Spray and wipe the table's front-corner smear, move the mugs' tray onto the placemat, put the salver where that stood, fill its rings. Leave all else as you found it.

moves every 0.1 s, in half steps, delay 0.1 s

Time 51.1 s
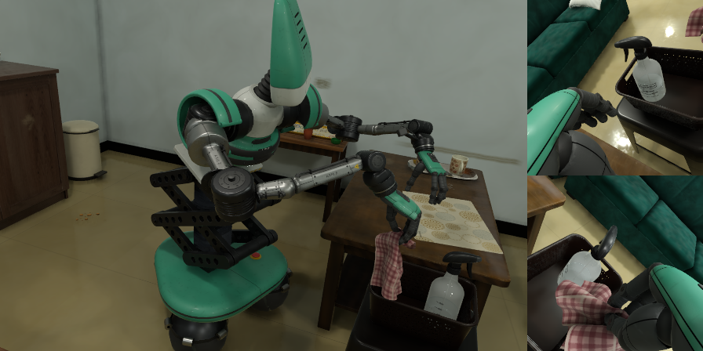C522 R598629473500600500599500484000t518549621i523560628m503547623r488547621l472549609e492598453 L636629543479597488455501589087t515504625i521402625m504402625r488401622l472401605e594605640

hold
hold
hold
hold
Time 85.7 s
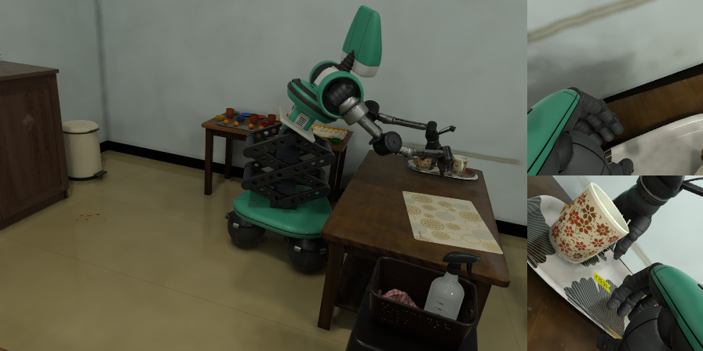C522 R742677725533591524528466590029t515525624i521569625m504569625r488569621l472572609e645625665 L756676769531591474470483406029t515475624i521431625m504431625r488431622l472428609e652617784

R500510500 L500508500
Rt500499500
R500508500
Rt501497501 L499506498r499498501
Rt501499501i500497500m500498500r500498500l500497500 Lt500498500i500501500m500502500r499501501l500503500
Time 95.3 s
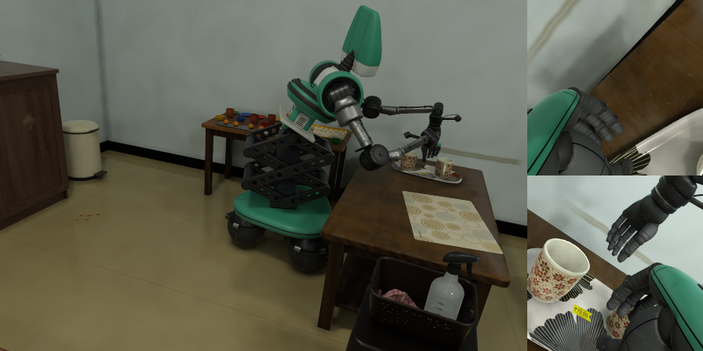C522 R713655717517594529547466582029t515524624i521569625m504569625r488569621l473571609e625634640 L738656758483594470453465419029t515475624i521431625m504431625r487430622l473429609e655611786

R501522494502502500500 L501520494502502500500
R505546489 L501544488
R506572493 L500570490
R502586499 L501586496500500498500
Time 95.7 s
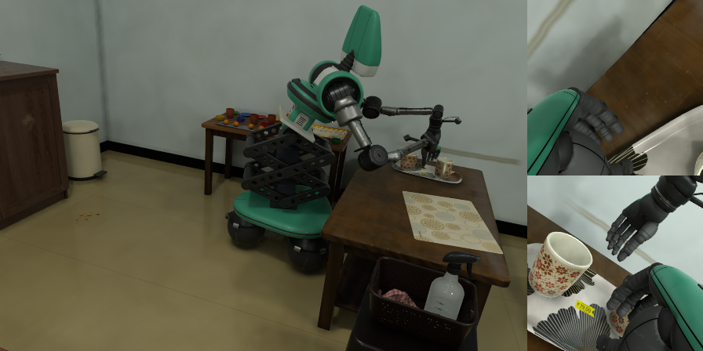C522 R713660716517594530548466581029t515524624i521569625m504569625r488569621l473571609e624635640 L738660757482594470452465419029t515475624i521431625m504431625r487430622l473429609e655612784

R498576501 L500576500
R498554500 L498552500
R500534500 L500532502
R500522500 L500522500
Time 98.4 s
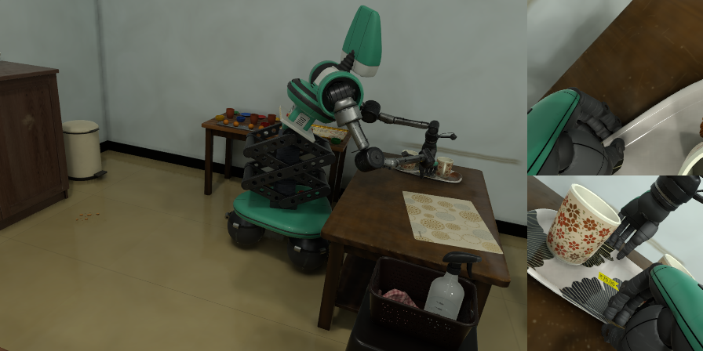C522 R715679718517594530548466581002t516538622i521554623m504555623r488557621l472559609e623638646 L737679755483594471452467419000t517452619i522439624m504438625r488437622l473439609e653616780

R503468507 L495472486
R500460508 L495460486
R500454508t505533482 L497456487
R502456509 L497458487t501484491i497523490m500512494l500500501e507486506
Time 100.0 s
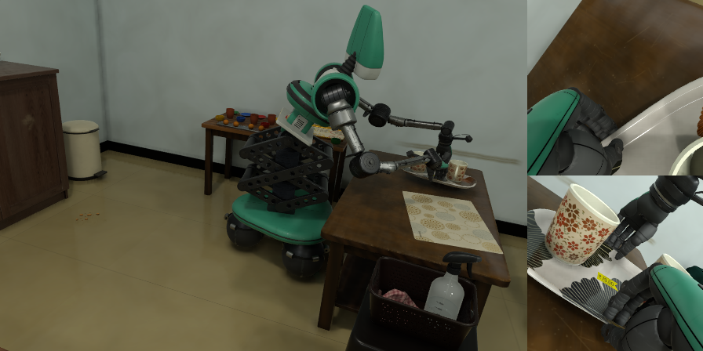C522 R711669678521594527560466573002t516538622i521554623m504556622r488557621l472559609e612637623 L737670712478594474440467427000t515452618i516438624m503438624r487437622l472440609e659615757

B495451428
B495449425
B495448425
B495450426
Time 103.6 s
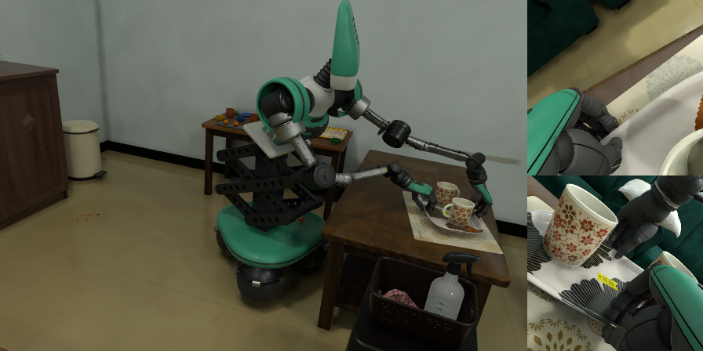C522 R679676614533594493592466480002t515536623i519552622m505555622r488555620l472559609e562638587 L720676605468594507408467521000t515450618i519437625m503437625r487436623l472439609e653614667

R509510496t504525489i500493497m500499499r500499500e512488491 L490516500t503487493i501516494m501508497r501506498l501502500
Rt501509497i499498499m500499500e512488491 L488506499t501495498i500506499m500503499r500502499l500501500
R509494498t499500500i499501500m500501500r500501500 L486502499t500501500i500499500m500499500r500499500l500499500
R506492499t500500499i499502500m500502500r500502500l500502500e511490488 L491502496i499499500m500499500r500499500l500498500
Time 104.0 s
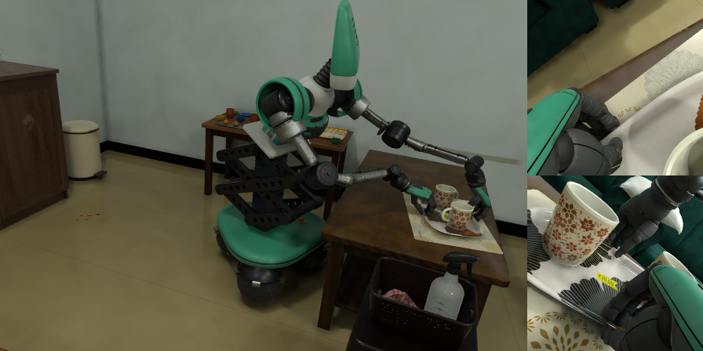C522 R679679614533594493592466480004t515534623i520551622m505554622r488555621l472559609e564636585 L720678606468594507408467521000t515450618i520436626m503436625r487435623l472439609e652615667

R500492500t500503499m500501500r500501500l500501500e506490483 L499502498i500501500m500501500r500501500l500499500
R494492501t500503499m500502500r500502500l500502500e502494482 L503500497i500501500m500501500r500501500l500499500
R491490502t500500499i500504501m500504501r500504500l500504500e500494484 L507498497t500502500i500497500m500498500r500497500l500497500
R489492502t501493500i501511502m500510502r500510500l500511500e498496483 L509496496t500515503i500491500m500492499r500494499l500491500
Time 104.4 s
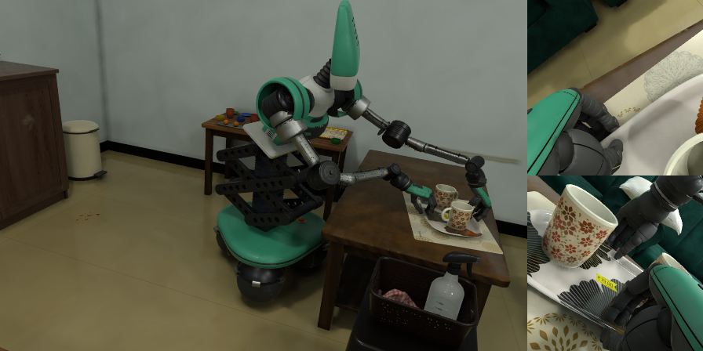C522 R678678614533594493592466480008t514531623i519554622m505556622r488557621l472561609e565635582 L721678605467594507408466520002t514452619i519437625m503435626r487435623l472438609e653614666

R489490502t501492501i501512503m500510503r500511501l500509500e500494484 L511492498t501522505i501489500m501491499r501495499
R492486500t501494501i501510502m500508502l500506500e505488479 L506484499i502491500m501496500r501498499l501494500
R496472501t500498501l500502500e513476472 L504468499i502495501m500502501
R498444501i501503501e524460458 L502442499t500503501i501503500r500501500
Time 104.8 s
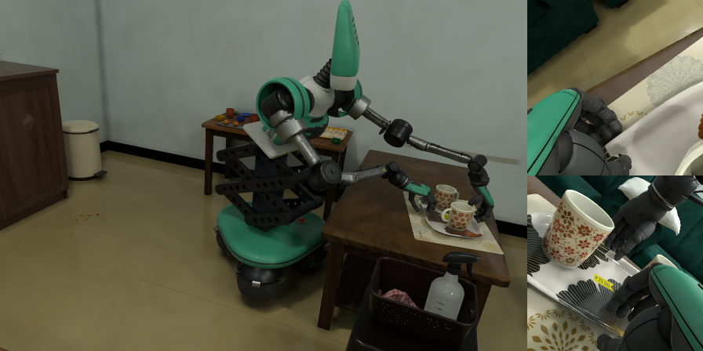C522 R677675614533594493592466479027t515524624i520566625m505567625r488568621l472571609e565633578 L722676605467594507408466520031t515473623i521426625m504428625r488430622l472429609e653612664

R498420500m499501500r500501500e526452457 L502418499t500501501i500505500
R498408500e520458468 L500406500i500505500
R498404501e517468479 L500404500
R498418500e513476487 L500418500500500502500i500501500
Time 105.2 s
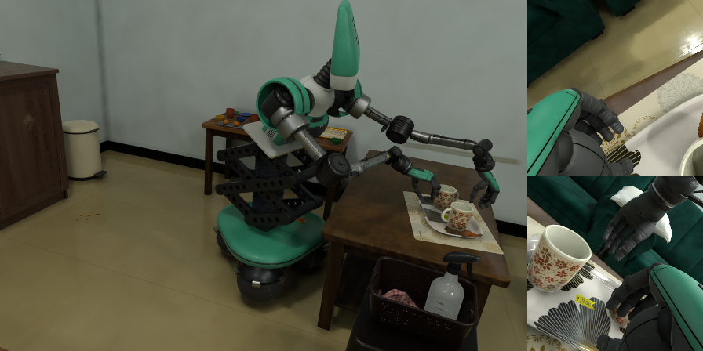C522 R676658615533594493592466479029t515524624i521569626m504568625r488569621l472571609e570624570 L723658605468594507408467520029t515475624i521431625m503431626r487430622l473428609e655609667

R500440500e511482490 L498440500
R500466500 L500466500
R500488500 L500488502
hold
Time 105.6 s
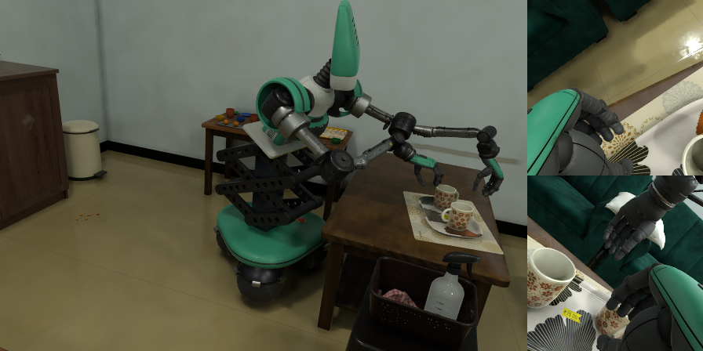C522 R676647615533594493592466479029t515524624i521569626m504569625r488569621l472571609e572620568 L723648605467594507408466521029t515475624i521431625m503431626r487431622l473428609e657605667

hold
R496498491498492500500 L496498509500492498500
R494498482498484501500 L491496521499484494500
R490496473497476505500 L488496532498476491500
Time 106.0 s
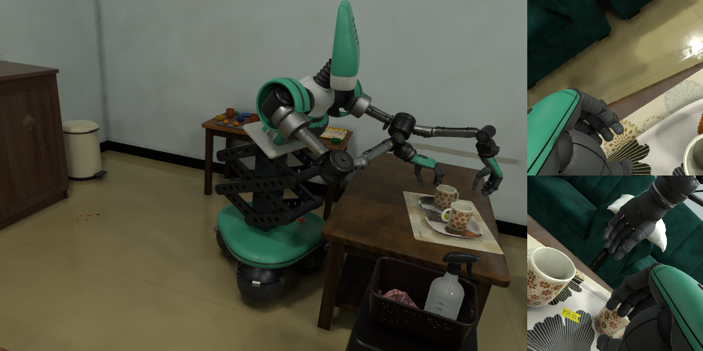C522 R676647613533594493593466483029t515524624i521569626m504569625r488569621l472571609e572620567 L722647606468594506407467517029t515475624i521431625m503431626r487431622l473428609e657606668

R487496466494470507500 L484496541498470491500
R486494462494468507500 L484494543498466489500
R486494462495468505500 L484494543498466489500
R486494464495468505500e478466454 L484494543500468492500
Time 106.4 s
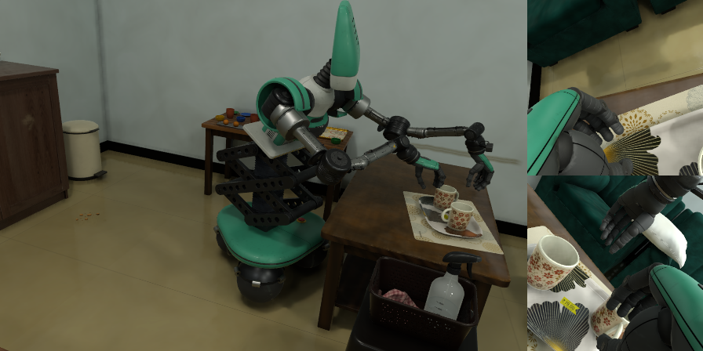C522 R673646606530595497595471506029t515524624i521569626m504569625r488569621l472571609e567617558 L719647615475597498403475495029t515475624i521431625m503431626r487431622l473428609e656612679

R486496464494466507500 L484494543500468492500
R486494464494468507500 L484494543498468489500e492510541
R484496463496468507500 L484496543498466489500e493510539
R486496464496468507500 L484494541498466489500
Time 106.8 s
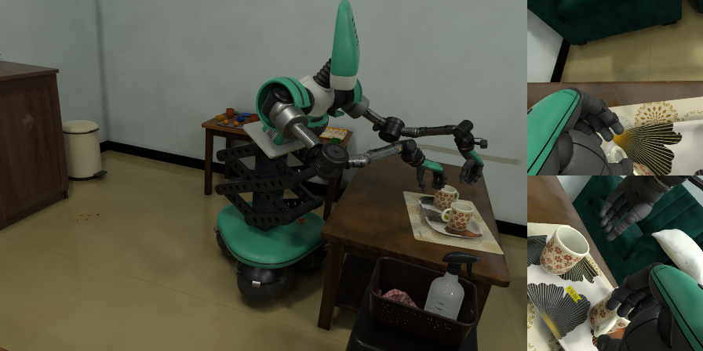C522 R670646598526597499592476530029t515524624i521569626m504569625r488569621l472571609e563609549 L716646624484598491406482471029t515475624i521431625m503431626r487431622l473428609e654616689

R486496462494468507500 L484494541500468492500
R486494464494466507500 L484496543500468492500
R486494464494466507500 L484496543498468489500
R488494464495468505500 L482496543498468489500
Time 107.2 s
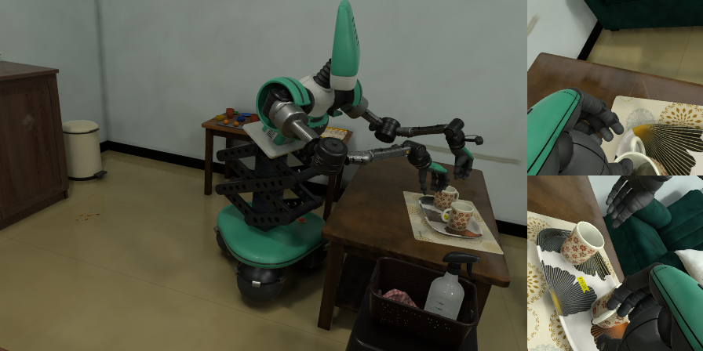C522 R667645590521598501583482553029t515524624i521569626m504569625r488569621l472571609e560603543 L713645633494599488415489448029t515475624i521431625m503431626r487431622l473428609e652618696

R488496464495468505500t500501500 L482494541500466490500i500501500m501501500l500501500
R486496464494468507500 L484496541500466492500
R486496464494466507500 L484496541498468491500e494498525
R486494464494466507500 L484494541498468489500e512462546
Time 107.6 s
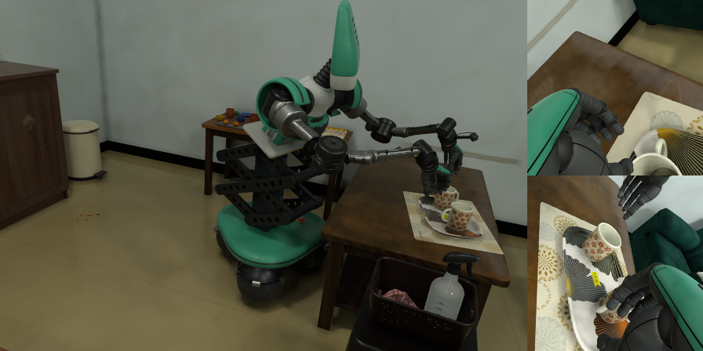C522 R664644582516599501568488572028t515525624i521569626m504569625r488569621l472571609e560601543 L710644643505599486431494428028t515475624i521432625m504432626r487431622l473429609e649620701

R487494466494468507500r500499500 L484494541498466489500r500501500e522432554
R487496466492468506500 L484494543498466491500e521424550
R486496464493468504500 L483494545498466491500e517428543
R486496464494468507500 L483496545498466491500e513436534
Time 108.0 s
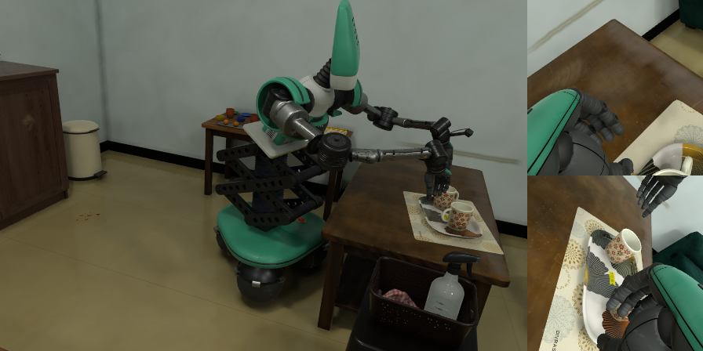C522 R661643574511599500549494587028t515525624i521569626m504569625r488569621l472571609e563599544 L707643652517598488450498413028t515475624i521432625m504432626r487431622l473429609e652609712

R488494464494468507500 L486496542498468491500e508442527
R490494473495474505500 L487496536500472492500e504454519
R490496479495480503500 L490496526499480494500e501470513
R494498488 L495498513499490498500e501484506
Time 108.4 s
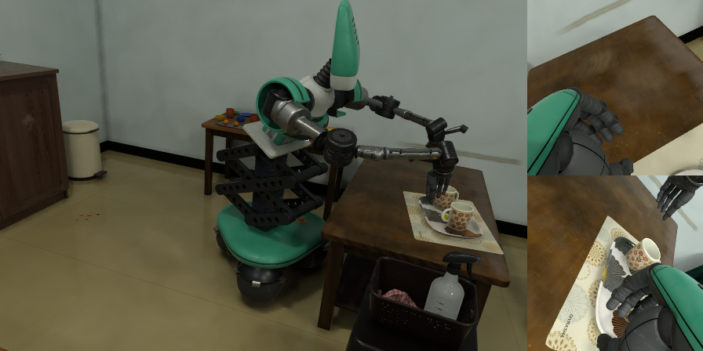C522 R658642567508600499529499596028t515525624i521569626m504569625r488568621l472571609e568596547 L704642660526596492471500404028t515475624i521432625m504432626r487431622l473429609e654596718

L499500504500496500500
hold
hold
hold
hold
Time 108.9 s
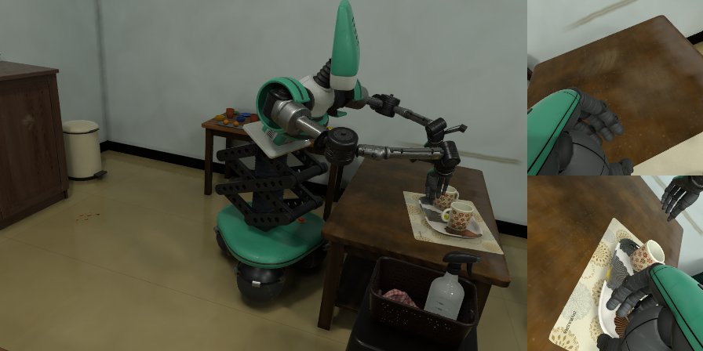C522 R658642566507600498527500596028t515525624i521569626m504569625r488568621l472571609e569595547 L704642661527596493474500403028t515475624i521432625m504432626r487431622l473429609e654595719

L498498500
hold
L500498500
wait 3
B500501503
B499502511
B498505522
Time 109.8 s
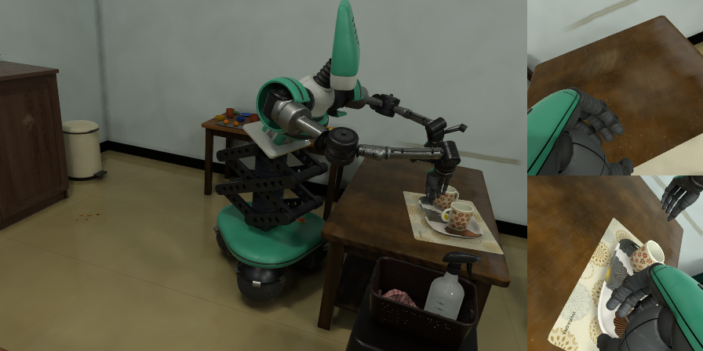C522 R658642567507600498526500596028t515525624i521569626m504569625r488568621l472571609e569595548 L704642662527596493474500403028t515475624i521432625m504432626r487431622l473429609e654595719

B497508534
B497510544
B496512554
B495513562
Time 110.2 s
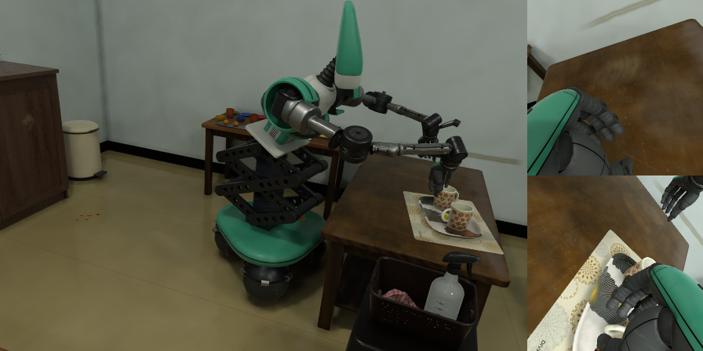C522 R668642583507600499517500599028t515525624i521569626m504569625r488568621l472571609e581595555 L705642682528596496484501401028t515475624i521432625m504432626r487431622l473429609e650595734

B494515568
B494516573
B493516576
B493516577
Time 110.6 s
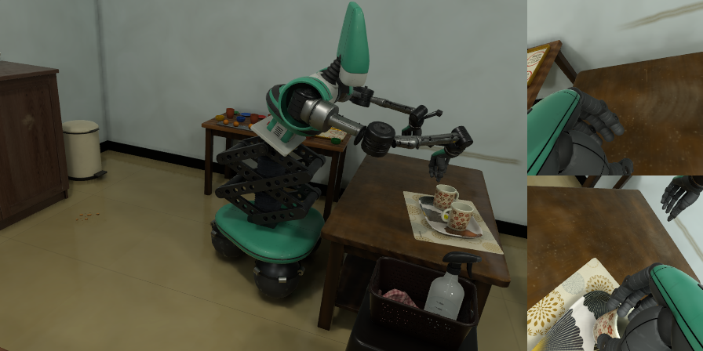C522 R684642620507600500497500600028t515525624i521569626m504569625r488568621l472571609e605595575 L700642724528596502504500400028t515475624i521432625m504432626r487431622l473429609e635595764

B493517576
B494516574
B494515569
B495513562
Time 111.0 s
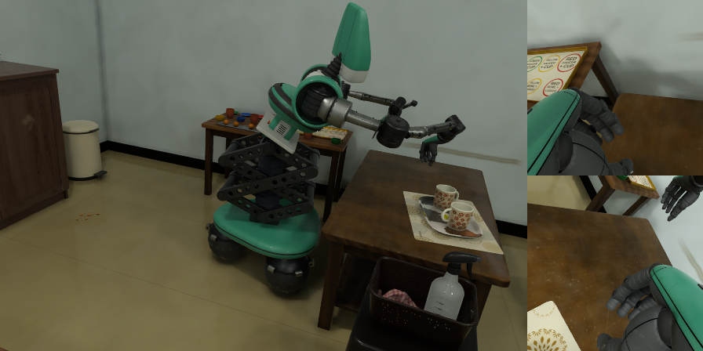C522 R693642670507600502471500596028t515525624i521569626m504569625r488568621l472571609e626595603 L681642775527596508529500404028t515475624i521432625m504432626r487431622l473429609e612595794

L499496498500500500500 B496512554
B497510546
B497508536
B498505524
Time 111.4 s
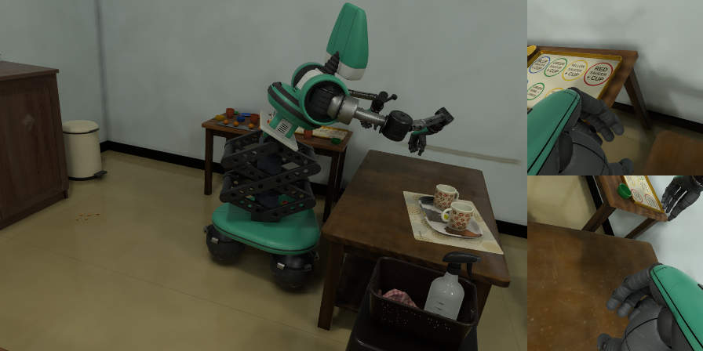C522 R692642701507600503456500590028t515525624i521569626m504569625r488568621l472571609e637595626 L664642803525596512544500410028t515475624i521432625m504432626r487431622l473429609e591595812

B499502512
B500501506
B501503511
B502505523
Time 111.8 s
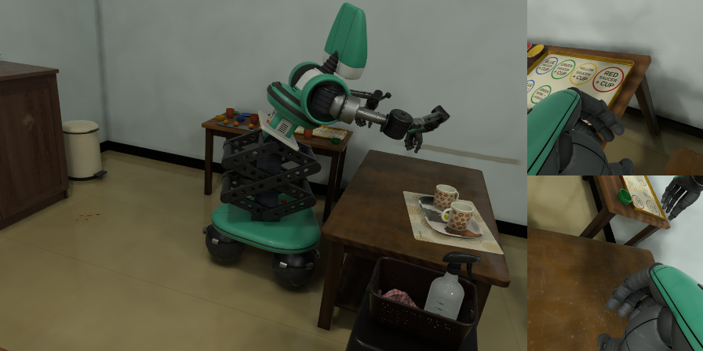C522 R691642708507600504453500588028t515525624i521569626m504569625r488568621l472571609e639595633 L659642809524596513547500412028t515475624i521432625m504432626r487431622l473429609e584595816

B504508535
B504510546
B505512555
B505513562
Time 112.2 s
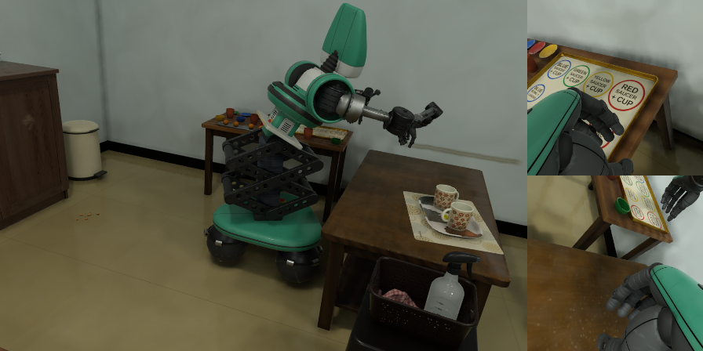C522 R689642731506600505443500582028t515525624i521569626m504569625r488568621l472571609e646595647 L646642827522596516558500418028t515475624i521432625m504432626r487431622l473429609e572595824

B506515568
L500500500 B506516573
B507517577
B506517578
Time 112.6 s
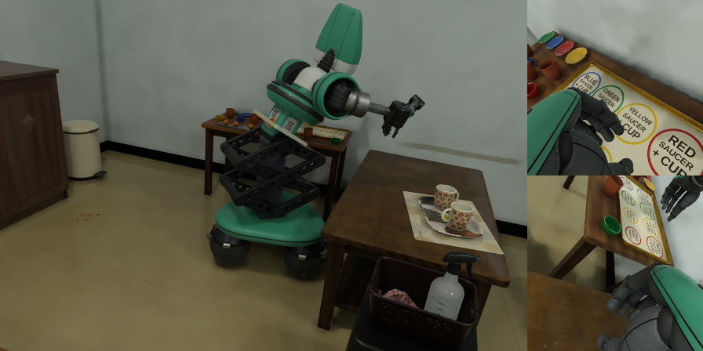C522 R679642771505600506427500568028t515525624i521569626m504569625r488568621l472571609e654595679 L616642856519596521574500432028t515475624i521432625m504432626r487431622l473429609e546595837

B506516576
B506516573
B506515569
B505513562
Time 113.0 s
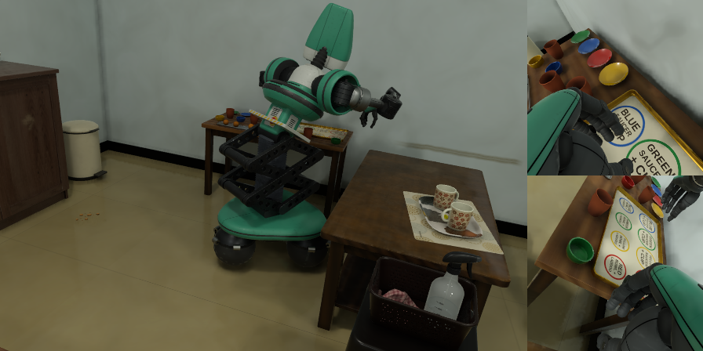C522 R658642811504600507413500550028t515525624i521569626m504569625r488568621l472571609e655595716 L578642879514596524587500451028t515475624i521432625m504432626r487431622l473429609e514595845

B505512554
B504510545
B503507536
B502505524
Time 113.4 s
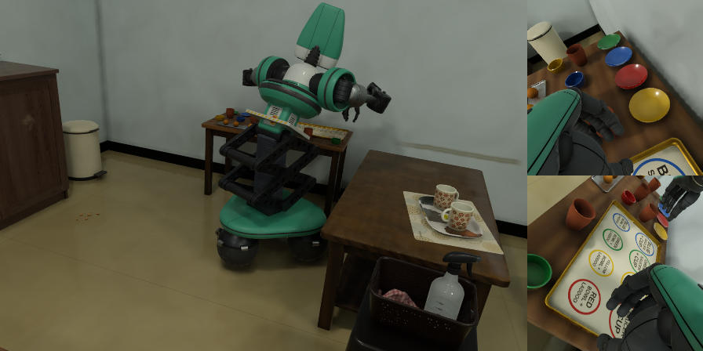C522 R639642835503600507406500535028t515525624i521569626m504569625r488568621l472571609e651595743 L549642890510596526594500465028t515475624i521432625m504432626r487431622l473429609e489595846

B501503512
hold
hold
hold
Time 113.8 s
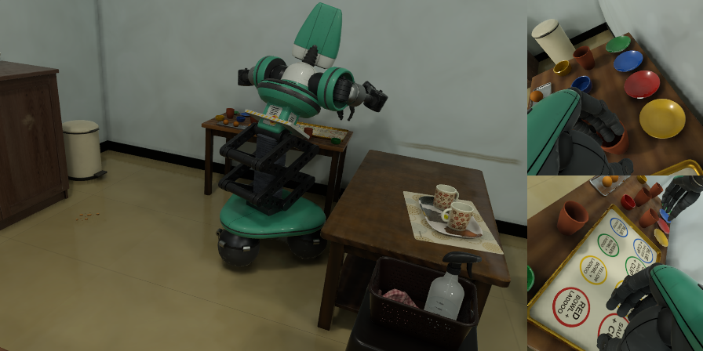C522 R635642840502600507405500532028t515525624i521569626m504569625r488568621l472571609e649595750 L543642891509596526595500468028t515475624i521432625m504432626r487431622l473429609e482595845

hold
R500502500 L500502500
R506516499500502500500 L506518499500502500500
R514536501 L515538499
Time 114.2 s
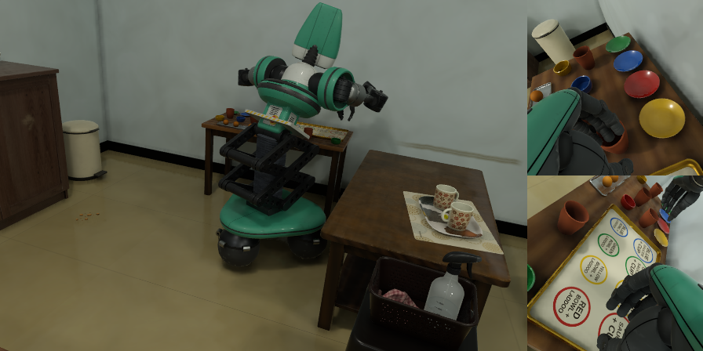C522 R635643840502600507405500532028t515525624i521569626m504569625r488568621l472571609e649595750 L543643891509596526595500468028t515475624i521432625m504432626r487431622l473429609e483595845

R514560501500502500500 L515560497500502500500
R512576503500502500500 L513576499500504500500
R506584501 L506584499
R502580500 L502580500
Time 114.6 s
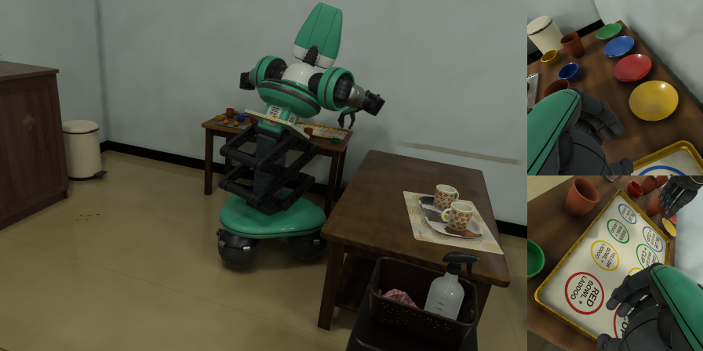C522 R638657840502600507406500534028t515525624i521569626m504569625r488568621l472571609e646600751 L546657891509596526594500466028t515475624i521432625m504432626r487431622l473429609e486600845

R500562498 L498562500
R500540500 L498542500
R500524500 L500526498e504502501
R498516500 L500518498
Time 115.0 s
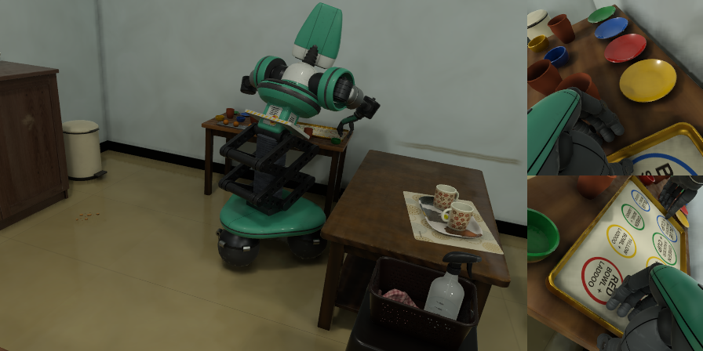C522 R638669840502600507406500534028t515525624i521568626m504569625r488568621l472571609e641605753 L547669891509596526594500466028t515475624i521432625m504432626r487431622l473429609e488605844

R500512500
Ri500501500
Rt500505500i500496500m500496500r500495500l500495500 L500516500t500496500i500505500m500506500r500505500l500505500
Ri500497500
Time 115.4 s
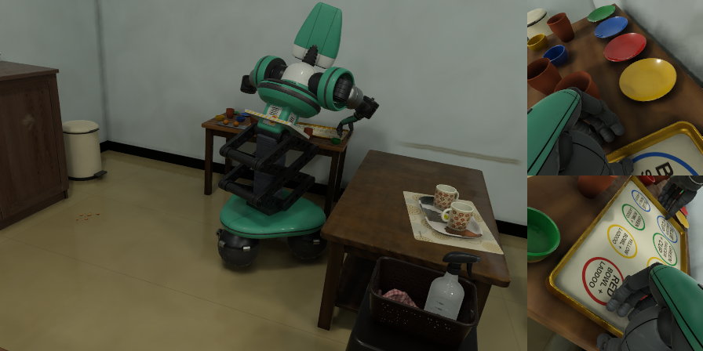C522 R638670840502600508406499534027t515525624i521567625m504569625r488568621l472571609e640606754 L547669891510596526594500466028t515475624i521432625m504432626r488431622l473429609e488604845

Rt500505500i500497501m500496500r500495500l500495500 Li500505500m500506499l500505500
Rt500504500i500497500m500496500r500495500l500495500 Lt499495500i500505500m500506500r499505500l500505500
Rt500504500i500496500m500496500r500495500l500495500 Li500505500m499505500r499505500l500505500
Rt500504500i500495500m500496500r500495500l500494500 Lt499495500i500505500m499505500r500505500l500505500
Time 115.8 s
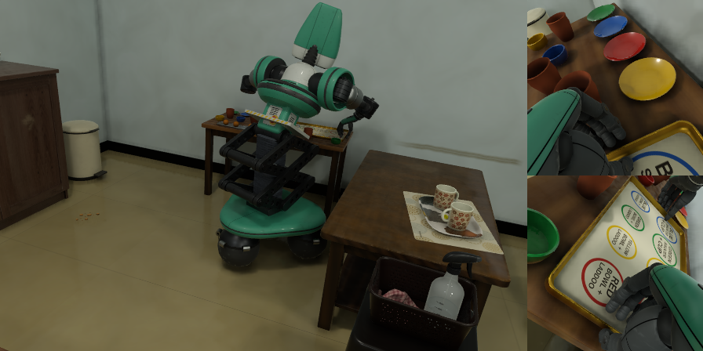C522 R637670840501600508406499534017t515532624i521565625m504563625r488561622l472564609e640606754 L547669891510596526594499466018t516473625i521439626m504440626r488437621l472437609e488604845

Rt500502500m500496500r500495500l500494500 Lt499494500i500506500m500506500r500505500l500505500
Rt500499500i500494500m500496501r500495500l500494500 Lt499493500i500506500m500506500r500505500l500505500
Ri500493499m500495500r500495500l501494500 Lt499492500i500506500m500505500r500505500l500506500
Ri500492499m500495500r500495500 Lt499491499i500505499m500501499r500505500l500505500
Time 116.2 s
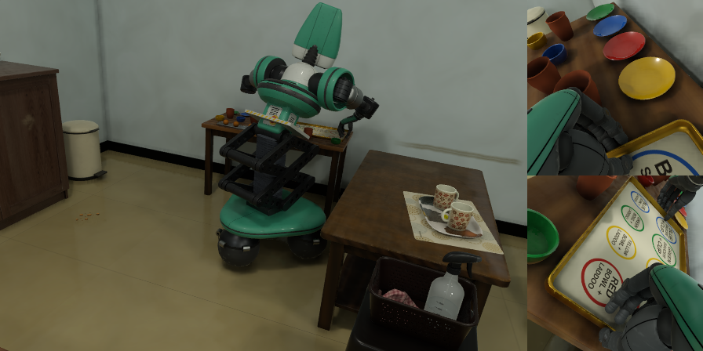C522 R637669840501600508406499534014t515532625i521564626m504559625r488556622l472557609e640606754 L547669891511596526594499466011t516471625i521445626m504446626r487442622l472442609e488604845

Ri500492499m500494500 Lt499489499r500505500
Ri500492499m500495500 Lt499489498i500501499
Ri500492499 Lt499490499
Ri500492499 Lt499489496i499504498m500502499l500504500
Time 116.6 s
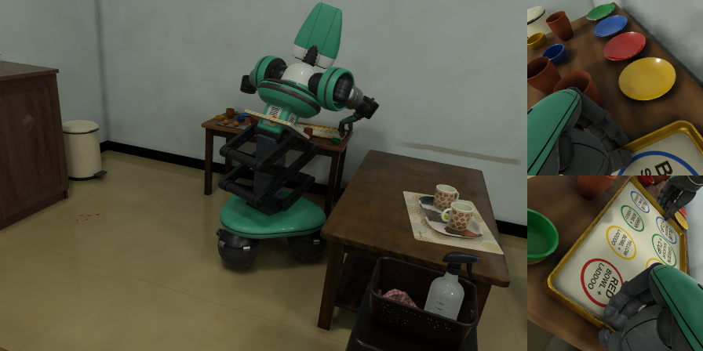C522 R637669840501600508406499534008t515531625i521558626m504551626r488551622l473553609e640606754 L547669891511596526594499466002t517465625i521448625m504447625r487448622l472447609e488604845

Rt500503499i500495499 Lt501476490i498512495m501506497r501503499
Rt501518495i499491496m501496498 Lt503463480i498519491m501509495r501505498
Rt503532487i499484492m501491496r500496500l500496500 Lt504460477i499520490m501509495r501505498l502503499
Rt505539480i499481490m501489494 Lt504461478i499520490
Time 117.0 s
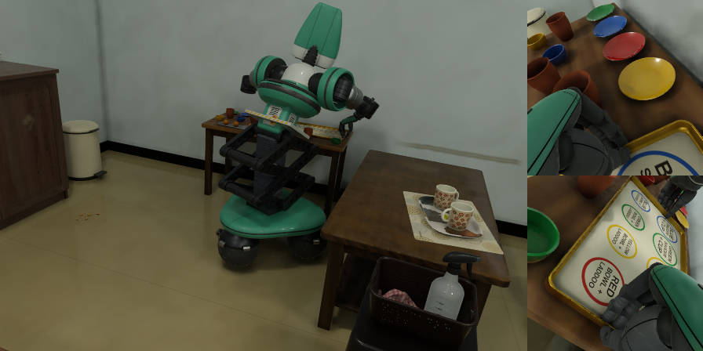C522 R638670840502600507406499534000t515536624i520550624m504550625r488551622l473553609e640606754 L547669891510596526594499466000t517461624i520450625m505449624r488449621l472449610e488604845

Ri499485492m501488493r501494497
Ri498485492r502492496 Ll501503499
Rm502488493l500499500
Rr501493497
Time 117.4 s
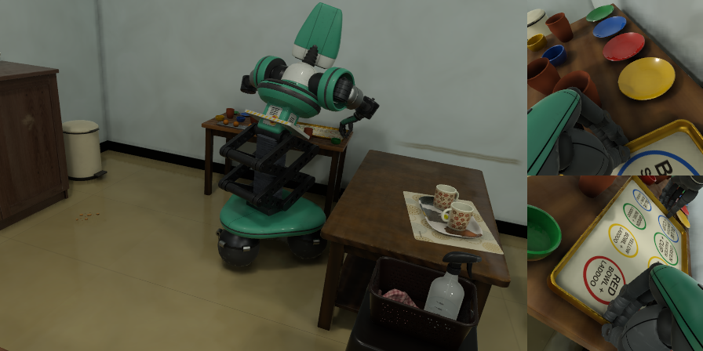C522 R638670840502600508406500534000t515538623i521549623m504550625r488550622l473549609e641606754 L547670891510596526594500465000t517461624i521450625m505449624r488449621l472450610e488604845

hold
R500504498 L498508500
R500496500 L498498500
R500482500e509486496 L500482502l502503499
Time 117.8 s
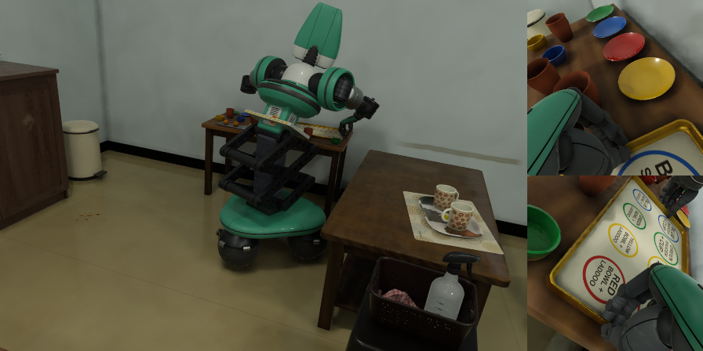C522 R638670840503600507406500533000t516538623i523549623m506550625r487550622l473549609e641606754 L547670891510596526594500465000t517461624i521450625m505449624r488449621l472450610e488604845

R500466500i497485493m499487493r502492496e514482493 L500466502
R500452498e516480491 L500450500
R499448498 L499446498
R500442500 L499442498
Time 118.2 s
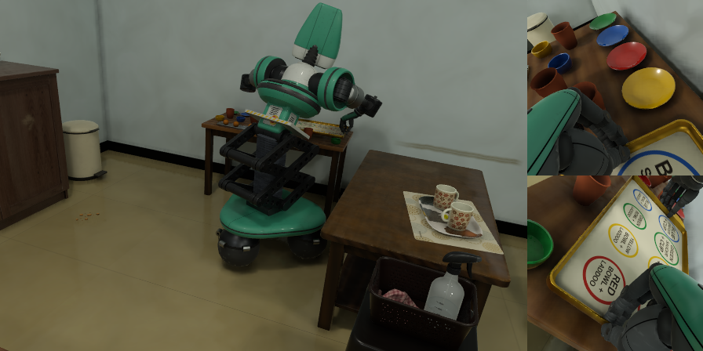C522 R638664840503600507406500533000t516538623i519550624m506550625r487550622l473549609e643603752 L547664891510596526594500465000t517461624i521450625m505449624r488449621l472450610e487602845

R500440498 L498442500
R500446498 L500446500
R500460498 L500458498
R500474500 L500474500t503462479m499508496l503504498
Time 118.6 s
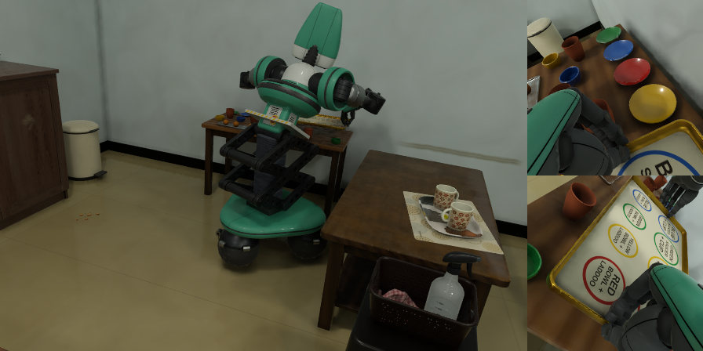C522 R638651840502600507406500533000t516538623i518549624m506550625r487550622l473549609e646599751 L547650891509596526594500465000t517461624i521450625m505449624r488449621l472450610e485599846

L498490500
hold
hold
R499498498500502500500 L500498498500496500500
hold
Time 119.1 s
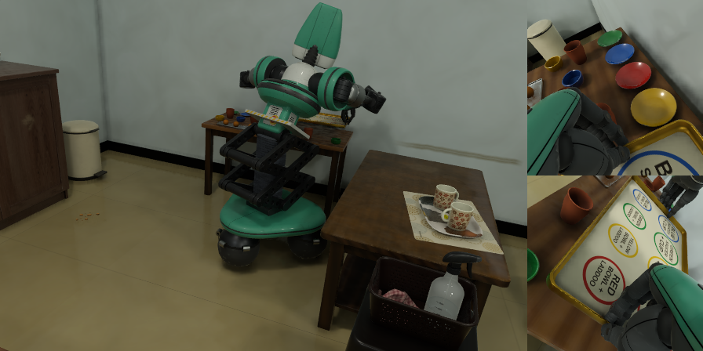C522 R638649840502600507406500533000t516538623i518549624m506550625r487550622l473549609e647598751 L547648891509596526594500465000t516461624i521450625m503449624r488449621l472450610e485598846

hold
R500500500500502500500 B500500498
B501500492
Rt504535481r502491495 B503500484
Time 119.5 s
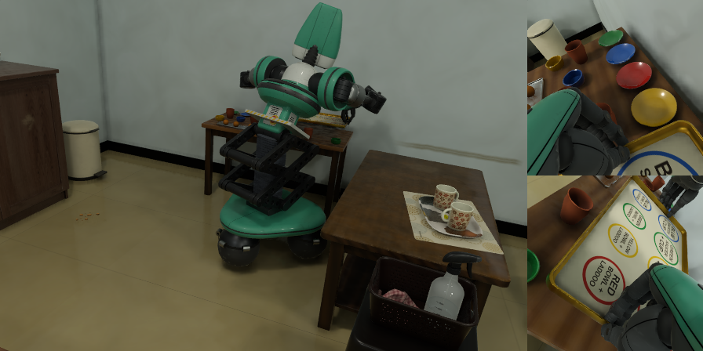C522 R638649840502600507406500534000t516538623i518549624m506549625r487550622l473549609e647598750 L547648891509596526594500466000t516461624i521450625m503449624r488449621l472450610e486598846

B505501476
B507501467
B509501459
B510501452
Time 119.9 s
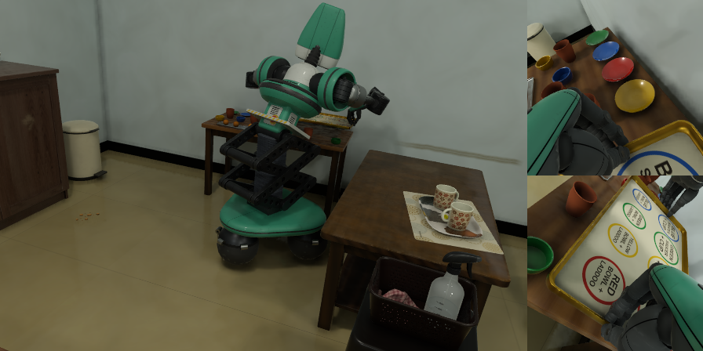C522 R646649835503600506408500539000t516537623i518549624m506549625r488549622l473549609e650598744 L558648891511596526592500460000t516461624i521450625m503449624r488449621l472450610e496598850

Ri501486493m500486492r501492495 B511502446
B512502440
B513502434
Ri497490495m502488493 B514501429
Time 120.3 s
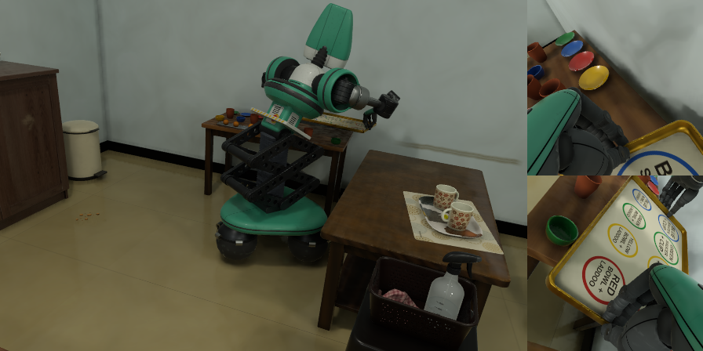C522 R668649816504600506416500555000t516537623i522549624m504549625r488549622l473549609e656598727 L592648887515596523583500445000t516461624i521450625m503449624r488449621l472450610e521598857

Lt504463479m502507496l502504498 B515501425
Rm502489494 B516501422
Ri500487493m503489494 B516502420
Ri501486493m502487493 B516502419
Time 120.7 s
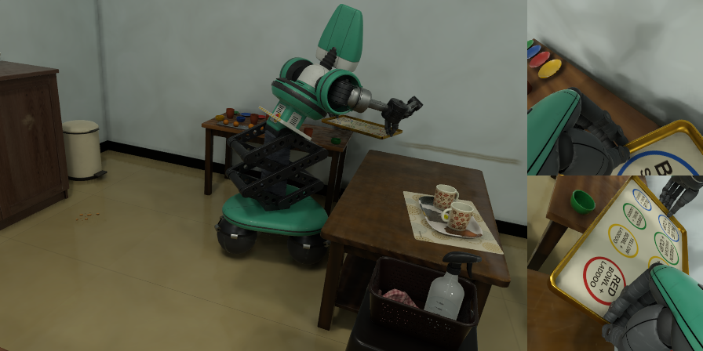C522 R692649787505600505431500572000t514538623i519550624m503550625r487550621l473549609e660598703 L633648873520596519569500427000t517461624i521450625m504449624r488449621l472450609e558598860

R498496500m498484490 L498496500 B516502419
B517502419
Rm501487492 B516501420
B516501422
